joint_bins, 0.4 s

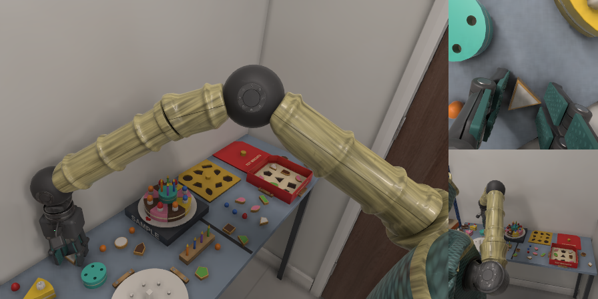R joints 121 -16 31 69 -23 -55 93, 816 214 23, 0 0 -100, 76 65 0, 42. Torso joints 509. Base. Camera 224 387 714, 51 -67 -53, -75 -65 10

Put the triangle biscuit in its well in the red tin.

128 128 128 128 128 128 128 1 128 128 128 128
